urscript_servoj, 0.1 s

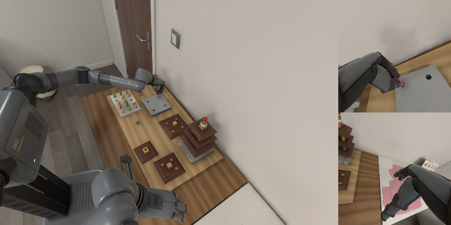R joints 62 96 -43 102 -100 76 -138, 561 -341 1095, 0 -1 -100, 96 -30 0, 96, tips 17 -13 122, 29 106 123, 6 107 125, -18 107 121. L joints 42 54 -40 86 30 -73 68, 703 361 887, 6 1 -100, -84 -53 -6, 6, tips 16 -33 123, 24 -53 125, 6 -56 124, -13 -42 60. Torso joints 604. Base. Camera 530 -440 1664, 19 61 -77, 97 -24 5
servoj([1.0838, 1.6797, -0.7421, 1.7759, -1.7416, 1.3308, -2.4030]) # right
rq_move(0) # right
set_thumb([0.017, -0.013, 0.122]) # right
set_index([0.029, 0.106, 0.123]) # right
set_middle([0.006, 0.107, 0.125]) # right
set_ring([-0.018, 0.107, 0.121]) # right
servoj([0.7275, 0.9428, -0.6989, 1.4999, 0.5310, -1.2788, 1.1808]) # left
rq_move(240) # left
set_thumb([0.016, -0.033, 0.123]) # left
set_index([0.024, -0.053, 0.125]) # left
set_middle([0.006, -0.056, 0.124]) # left
set_ring([-0.013, -0.042, 0.060]) # left
set_torso([0.604])
set_base([0.000, 0.000, 0.0000])

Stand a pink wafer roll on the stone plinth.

servoj([1.0853, 1.6767, -0.7423, 1.7764, -1.7439, 1.3329, -2.4006]) # right
servoj([0.7253, 0.9442, -0.6979, 1.5033, 0.5311, -1.2801, 1.1816]) # left
rq_move(234) # left
set_thumb([0.016, -0.032, 0.123]) # left
set_index([0.024, -0.055, 0.125]) # left
set_middle([0.006, -0.058, 0.124]) # left
set_ring([-0.013, -0.042, 0.061]) # left
set_base([0.000, 0.000, -0.0001])
